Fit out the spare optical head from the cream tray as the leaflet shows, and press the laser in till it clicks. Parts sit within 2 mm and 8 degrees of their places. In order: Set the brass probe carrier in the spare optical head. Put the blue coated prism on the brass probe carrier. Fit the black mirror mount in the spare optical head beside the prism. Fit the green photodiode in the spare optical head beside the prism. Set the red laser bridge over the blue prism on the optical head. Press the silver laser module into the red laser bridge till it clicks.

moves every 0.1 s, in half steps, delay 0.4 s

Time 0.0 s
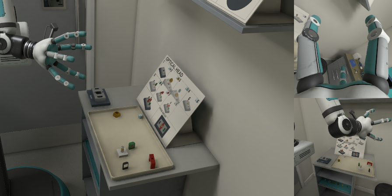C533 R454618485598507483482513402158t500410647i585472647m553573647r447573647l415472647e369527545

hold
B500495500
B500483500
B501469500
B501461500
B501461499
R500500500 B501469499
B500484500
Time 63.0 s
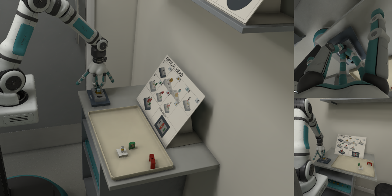C533 R452722624497600502536503407008t500489647i596469642m507510646r493510646l400468640e395595571

Rt500497500m503502500r498502500
Rt500493499i505498496m505505500r496505500l496499497
Ri509497493l493498495
Rt500496500i510497493m502503500r498503500l490497492
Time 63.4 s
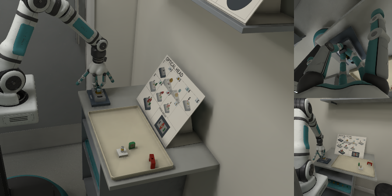C533 R452723624497600502536503407012t500487647i596469642m508512647r492511647l400468640e395595571

R500496496t500499500i512496491l491497492
R500486498t500497500m501502500r498503500
R500472494i505498495l495498496
R509460476506500494500i503499497
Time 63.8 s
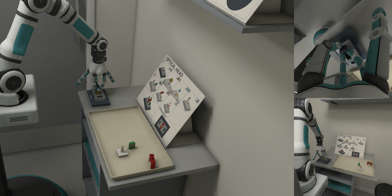C533 R452723624497600502536503407022t500481646i602467638m512516647r489515646l396466637e395595571

R519456454510500486500i503499497
R528466427515498476500
R536480411519498468500l499500499
R542488405515498466500i503499497
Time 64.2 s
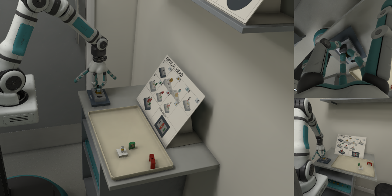C533 R453719623498600502536503407027t500478646i610464632m513517647r487518646l388464630e392593567

R544492405509498466500i503499497
R544494405503498470500l498499498
R544496403497500474500
R546498403494500480500
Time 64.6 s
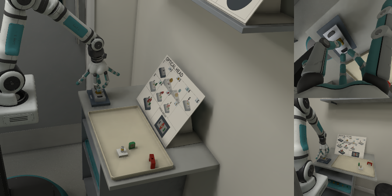C533 R460713607517597515538507408029t500477646i611464631m513518647r487518647l389464631e381588554

R546498405490500486500l499500499
R548500405488500492500
R548502403486500494500
R548504403486500496500
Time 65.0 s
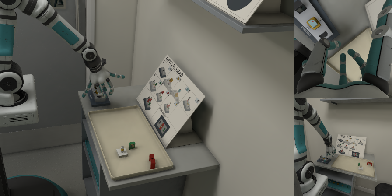C533 R472711584538591516540499408029t500477646i611464631m513518647r487518647l388463629e376587549

R548504403486500498500l498499498
R550506403486500506500
R550506403486500512500
R550510405488498520500l499500499
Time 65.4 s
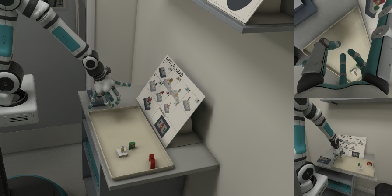C533 R481711566543590509540490409029t500477646i611464630m513518647r487518647l389464631e380587548

R550512407491498528500
R550514407495498536500
R548518411499498538500
R542524419501498536500
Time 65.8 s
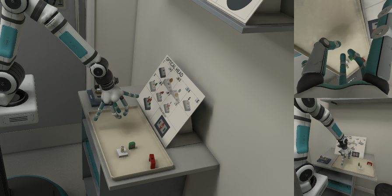C533 R492713545537593501542484411029t500477646i611464630m513518647r487518647l387463629e392590545

R533530433503498530500l498499498
R519530458500500516500
R508524482500500504500
R500512496l499500499
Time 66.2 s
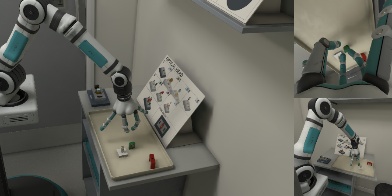C533 R503718523507600499547496412029t500477646i612464630m513518647r487518647l389464631e413600538

hold
hold
hold
Rl498499498
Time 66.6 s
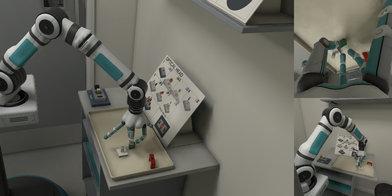C533 R505723517500600501548501412029t500477646i611464630m513518647r487518647l387463629e421606534

hold
R498498502
Rl499500499
R498498502
hold
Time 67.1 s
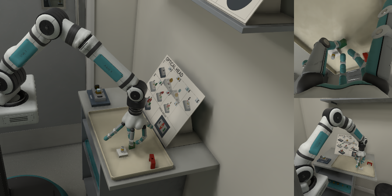C533 R505724517500600500548500412029t500477646i612464630m513518647r487518647l388464630e421606534

hold
R496504500500502500500
R496512500
R496520500498502500500
R498522500
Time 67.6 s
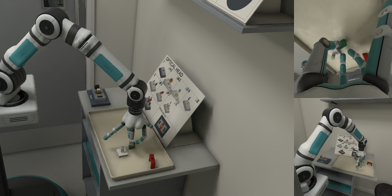C533 R505724517500600500548500412029t500477646i612464630m513518647r487518647l387463629e421606535

R498520500
R498514500
hold
hold
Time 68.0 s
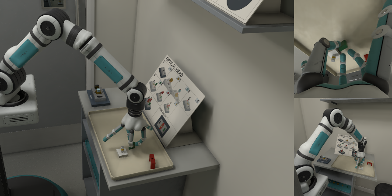C533 R505728517500600500546500411029t500477646i612464630m513518647r487518647l387463629e422607535

hold
Rt500503500i501500499m498497500r502497500
Rt500505500m497496500r503496500
Rm497496500
Rt500505500m497496500r503496500
Rt500505500m497496500r503496500
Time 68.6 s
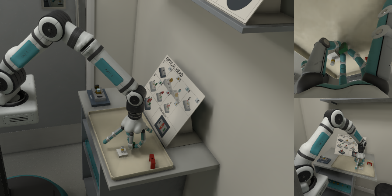C533 R505730517500600500546500411028t500478646i611464630m513517647r487518647l387463629e423608534

Rt500505500m497496500r503496500
Rt500505500m497495500r503496500
Rt500503498m498497498r502498498l501500500
Rt500507495i500500499m496494495r504494495l504501503
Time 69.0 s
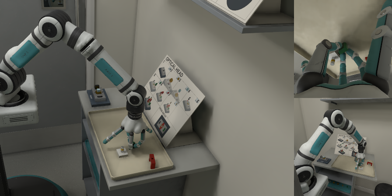C533 R505730517500600500546500411018t500483647i610464632m510513647r490514647l387463629e423608534

Rt500512492i497501502m494491492r506491493l506502505
Rt500513492i494502505m494490493r505491494l506502505
Ri495502504l506502505
Ri496501503l506502505
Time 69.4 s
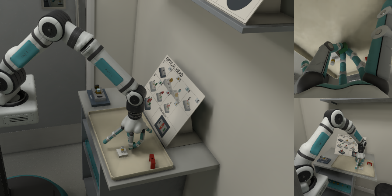C533 R505729517500600500546500411013t500485647i610464632m508512648r492512647l388464629e423608534

Rl506502504
Ri499500500l506502504
R498492500m495491495l506502504
R498478502l507502504
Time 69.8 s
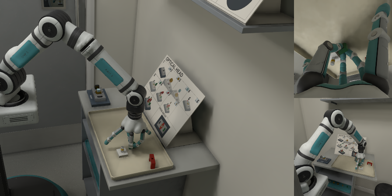C533 R505730517500600500546500411011t500486646i602467639m507511646r493511645l394466635e423608534

R490468512500490494500
R479466530496474484500r503491496l507502504
R469470547491460476500
R465476555489450472500m496490495l504501503
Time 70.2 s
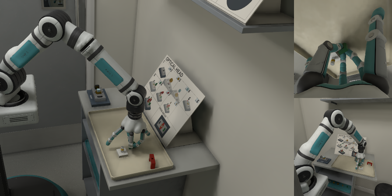C533 R505729517500600500546500411011t500486646i596469642m507511646r493511645l401468640e422607535

R465484559487444470500m496490494l504501502
R465488559485442470500
R463490559485442474500
R463490559484442478500
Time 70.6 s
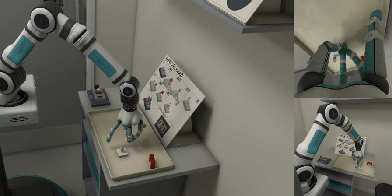C533 R500722526517599496568486428011t500486646i595469643m507511646r492511646l408470644e409598540

R463492559482442482500
R463492559480442486500
R463492561480440492500
R465494561480440496500m497490495r503491495
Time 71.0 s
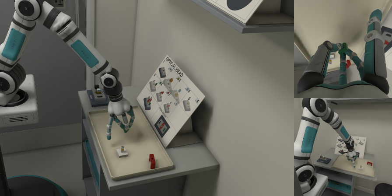C533 R494720538536593497586466461011t500486646i595469643m507511646r492511646l411471645e395591545

R465494561478440498500
R465496563478440500500
R463496563480440500500
R465496561480440498500
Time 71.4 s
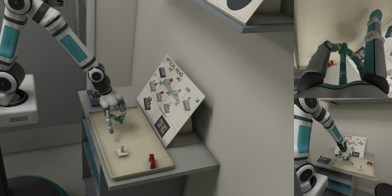C533 R487718552544590500589456508011t500486646i595469643m507511646r492511646l412471645e387589548

R465496561480440500500
R465496563478440504500
R467498561478440508500m497489494
R469498561480440512500
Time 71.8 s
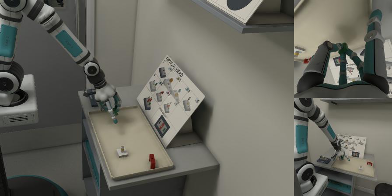C533 R479717566544590506575460554011t500486646i595469643m508511646r492511646l412471645e381588549

R469498561480440516500
R467500559480440518500
R469500557480442522500
R471498557481444524500
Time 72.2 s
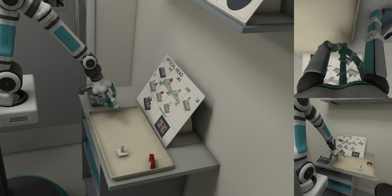C533 R472717580537593509543475587011t500486646i595469643m508511646r492511646l412471645e380588551

R473500555481446526500
R475502551483452526500
R481504538488464520500
R485508524494478510500
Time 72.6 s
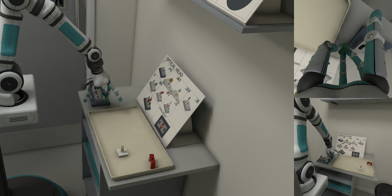C533 R464717593518598506503493600011t500486646i595469643m508511646r492511646l412471645e385589556

R490508512498488504500
Rm498489494r502491495
hold
hold
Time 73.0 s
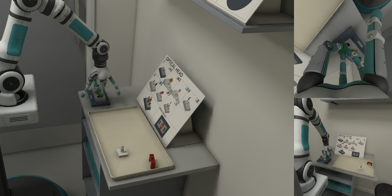C533 R459718603501600497471503596011t500486646i595469643m508511646r492511646l412471645e392591562

R498498498
hold
R498498496t500513492r501491496
hold
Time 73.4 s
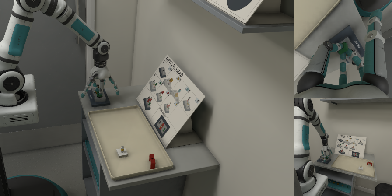C533 R459719604500600497468503595011t500486646i595469643m508510646r492511646l412471645e392592563

R500498496
hold
hold
hold
R498500498502502498500
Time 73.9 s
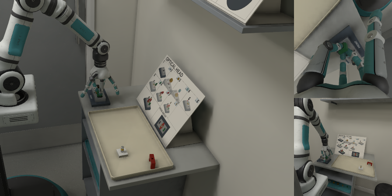C533 R458719604500600497468503595011t500486646i595469643m508510646r492511646l412471645e392592563

R498504500
R500504500502502498500
hold
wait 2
R498500498
